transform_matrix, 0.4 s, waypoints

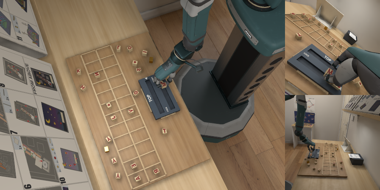R 447 78 73, 0 11 -99, 100 0 0, 8, tips 15 30 125, 15 62 126, 7 43 71. Base. Camera 753 526 1206, -17 -35 -92, -92 38 2
matrix: -0.002 1.000 0.003 0.447 0.994 0.002 0.109 0.078 0.109 0.003 -0.994 0.073; gripper: 0.008; thumb: 0.015 0.030 0.125; index: 0.015 0.062 0.126; middle: 0.007 0.043 0.071
base: 0.000 0.000 0.000

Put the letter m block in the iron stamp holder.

matrix: -0.018 1.000 -0.008 0.447 0.995 0.019 0.101 0.078 0.101 -0.006 -0.995 0.063; gripper: 0.000; thumb: 0.015 0.034 0.125; index: 0.016 0.059 0.126
base: -0.001 0.000 0.000
